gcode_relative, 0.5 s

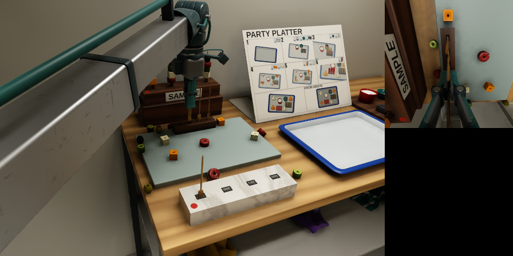R 715 -616 106, 0 0 -100, -100 2 0, 2. Base. Camera 70 -347 442, 79 -34 -52, -38 -92 3

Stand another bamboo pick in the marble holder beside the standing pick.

G91 G1 X-82.7 Y8.3 Z53.7 A0.0 B0.0 C0.0 S0.0
